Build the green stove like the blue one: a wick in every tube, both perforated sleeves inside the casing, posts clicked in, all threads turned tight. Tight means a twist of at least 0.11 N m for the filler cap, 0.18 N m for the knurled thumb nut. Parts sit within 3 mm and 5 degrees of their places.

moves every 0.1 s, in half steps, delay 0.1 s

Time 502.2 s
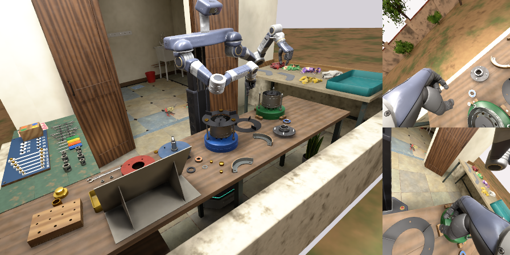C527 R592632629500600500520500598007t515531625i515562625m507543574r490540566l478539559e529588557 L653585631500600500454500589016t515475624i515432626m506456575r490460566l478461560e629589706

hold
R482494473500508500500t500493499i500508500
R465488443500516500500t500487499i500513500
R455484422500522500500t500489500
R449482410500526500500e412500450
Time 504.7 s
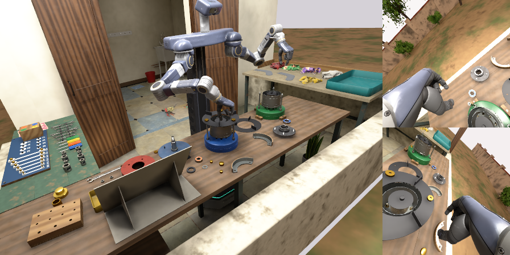C527 R534625516500600501598500522026t515518625i515575625m507543574r490540566l478539559e447587550 L653585631500600500454500589016t515475624i515432626m506456575r490460566l478461560e629589706

R458536425498522499500
R469570446500516500500e506524508
R485594471e511534511
R496604493498504499500e515542514
R499608502e518546517
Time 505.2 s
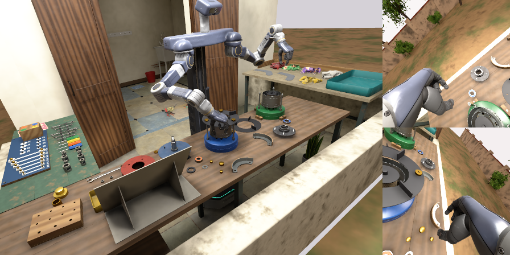C527 R526641500500600501600500507026t515518625i515575625m507543574r490540566l478539559e449594552 L653585631500600500454500589016t515475624i515432626m506456575r490460566l478461560e629589706

R499608504e523544516
R499606504e528540512
R499602502e530536510
R499586502
R499564502
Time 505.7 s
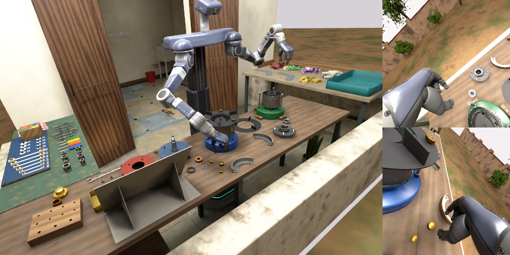C527 R526670500500600500600500506026t515518625i515575625m507543574r490540566l478539559e456605556 L653585631500600500454500589016t515475624i515432626m506456575r490460566l478461560e628589706

R498534501
R498512501
hold
R499498502
hold
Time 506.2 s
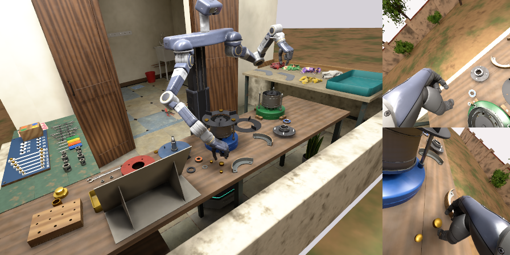C527 R526677500500600500600500506026t515518625i515575625m507543574r490540566l478539559e458607557 L653585631500600500454500589016t515475624i515432626m506456575r490460566l478461560e628589706

hold
R502512501
R504526501
R503532503
R501528502
R499526502
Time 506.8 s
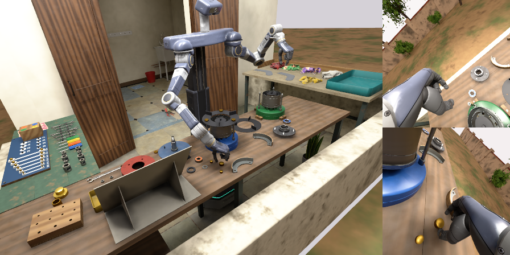C527 R527683501500600500600500506026t515518625i515575625m507543574r490540566l478539559e461609557 L653585631500600500454500589016t515475624i515432626m506456575r490460566l478461560e628589706

R499524502
R499514502
R499504502
hold
hold
Rt500506500i499496501
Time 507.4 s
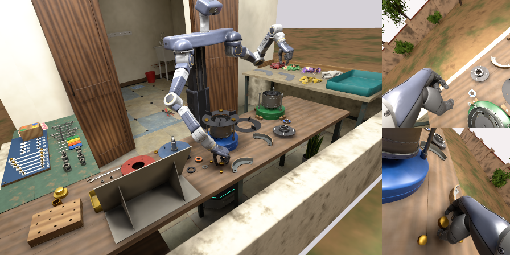C527 R527687501500600500600500506026t515518625i515575625m507543574r490540566l478539559e463610557 L653585631500600500454500589016t515475624i515432626m506456575r490460566l478461560e628589706

hold
Rt500506500i500495500
Rt500505500i500492500
Rt500505500i500492500
Rt500505500i500493500
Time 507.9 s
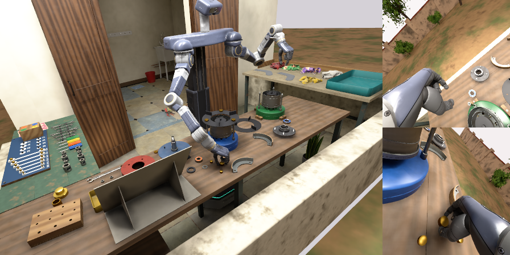C527 R527687501500600500600500506014t515526625i514568626m507543574r490540566l478539559e463610557 L653585631500600500454500589016t515475624i515432626m506456575r490460566l478461560e628589706

Rt500506499i501491499
Rt500504499i501492498
Rt501510497i502487496m500500497r500500498l500501498
Rt502515496i503483495r500500497l501501497
Rt502516495m500500497r500500497
